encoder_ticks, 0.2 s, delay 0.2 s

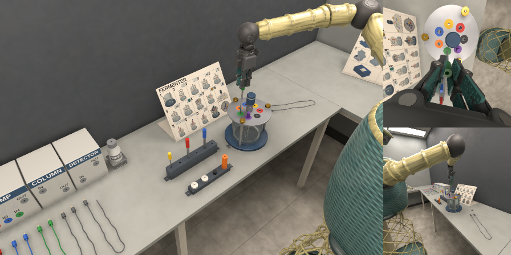R joints 111 32 76 101 -73 -85 -12, 726 -49 363, -1 0 -100, -98 22 1, 13. Torso joints 724. Base. Camera -34 775 1112, 60 -42 -68, -59 -80 -3
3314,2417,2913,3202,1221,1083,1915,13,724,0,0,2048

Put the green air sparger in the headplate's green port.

3298,2418,2908,3209,1205,1095,1920,0,724,0,0,2048
